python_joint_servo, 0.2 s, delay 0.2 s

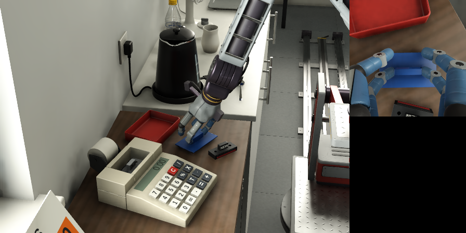R joints 73 34 124 101 -19 32, 379 -521 33, -22 -37 -90, -87 49 0, 44, tips 18 -30 147, 18 30 147, -18 30 146, -18 -30 146. Torso joints 344. Camera 1798 -296 943, -84 -17 -51, -18 98 -2
arm.servo_j([1.276, 0.592, 2.170, 1.757, -0.326, 0.563])
arm.gripper.move(0.044)
arm.move_thumb(0.018, -0.030, 0.147)
arm.move_index(0.018, 0.030, 0.147)
arm.move_middle(-0.018, 0.030, 0.146)
arm.move_ring(-0.018, -0.030, 0.146)
torso.move(0.344)

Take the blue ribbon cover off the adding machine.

arm.servo_j([1.275, 0.590, 2.172, 1.759, -0.326, 0.563])
arm.gripper.move(0.056)
arm.move_thumb(0.018, -0.037, 0.147)
arm.move_index(0.018, 0.037, 0.147)
arm.move_middle(-0.018, 0.017, 0.143)
arm.move_ring(-0.018, -0.018, 0.143)
